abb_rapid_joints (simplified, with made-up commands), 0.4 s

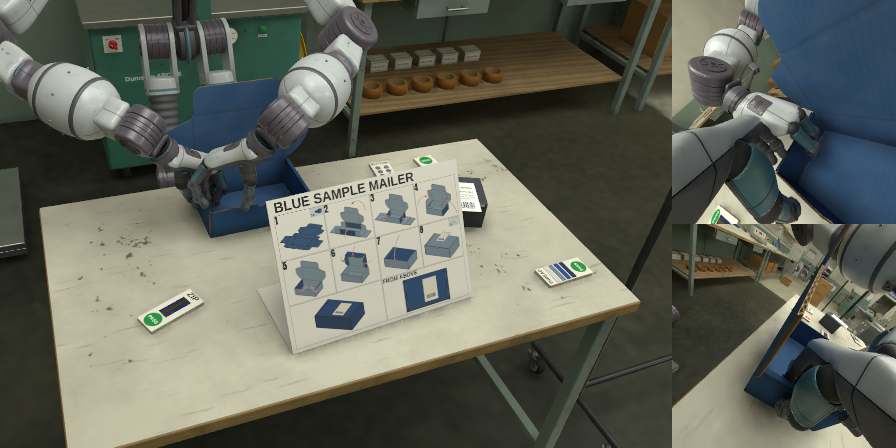R joints 63 43 -66 91 92 -61 -58, 636 -124 43, 0 1 -100, -2 100 1, 5, tips 22 47 152, 30 72 154, 6 73 153. L joints 72 15 -62 67 91 -78 -80, 719 -84 98, 6 -8 -99, 48 88 -4, 67, tips 21 -15 153, 30 -103 154, 6 -101 154. Torso joints 533. Base. Camera 1907 -371 1019, -71 33 -62, 37 93 8
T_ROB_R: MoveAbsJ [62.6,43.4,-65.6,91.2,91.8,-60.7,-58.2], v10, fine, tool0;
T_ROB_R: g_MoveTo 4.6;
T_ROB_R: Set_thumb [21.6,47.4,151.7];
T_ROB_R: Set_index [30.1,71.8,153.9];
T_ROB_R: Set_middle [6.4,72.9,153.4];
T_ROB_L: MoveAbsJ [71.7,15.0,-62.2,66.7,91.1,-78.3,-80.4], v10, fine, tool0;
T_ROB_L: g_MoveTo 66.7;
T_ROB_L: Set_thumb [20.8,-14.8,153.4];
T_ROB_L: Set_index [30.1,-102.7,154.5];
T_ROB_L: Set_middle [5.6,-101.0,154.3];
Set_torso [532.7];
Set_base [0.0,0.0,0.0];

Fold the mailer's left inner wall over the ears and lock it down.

T_ROB_R: MoveAbsJ [62.9,43.2,-65.5,90.7,92.1,-61.2,-58.3], v20, fine, tool0;
T_ROB_R: g_MoveTo 0.0;
T_ROB_R: Set_thumb [22.4,53.7,149.8];
T_ROB_R: Set_index [29.5,67.1,151.9];
T_ROB_R: Set_middle [6.3,70.7,152.6];
T_ROB_L: MoveAbsJ [70.7,15.0,-62.3,65.0,90.4,-77.7,-82.7], v60, fine, tool0;
T_ROB_L: g_MoveTo 66.0;
T_ROB_L: Set_thumb [20.9,-14.8,153.4];
T_ROB_L: Set_index [30.5,-100.8,154.0];
T_ROB_L: Set_middle [5.6,-101.1,154.3];
Set_torso [531.6];
Set_base [0.0,0.1,0.0];
